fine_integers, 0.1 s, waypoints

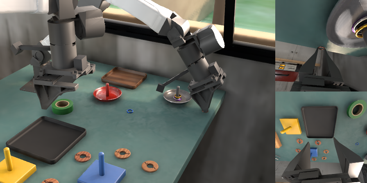R 276 -6 128, 4 -5 -100, -5 100 -5, 75. L 619 269 16, 57 -3 -82, 6 100 0, 19. Camera 699 -675 563, -26 84 -48, 95 30 2
27577,-602,12792,-792,31011,-740,7500,61933,26876,1621,779,25319,-208,1886

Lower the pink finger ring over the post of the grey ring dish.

27563,-592,12801,-799,31008,-736,7500,61432,26926,5038,773,25325,-205,1607
